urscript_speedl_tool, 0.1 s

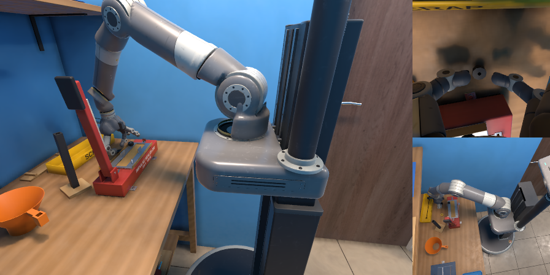R -428 487 912, 3 99 11, 30 -12 95, 33, tips 0 -29 158, 30 125 157, 0 27 160, -30 125 157. Base. Camera 511, 0 43 90, 100 1 0

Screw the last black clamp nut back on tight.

speedl(in_tool([0.003, -0.004, 0.044, 0.00, 0.00, 0.00]), a=5)
rq_move(207)
set_thumb([0.000, 0.047, -0.001])
set_index([0.000, 0.000, 0.000])
set_middle([0.000, -0.042, 0.010])
set_ring([0.000, 0.000, 0.000])
set_base([0.000, 0.000, 0.00])
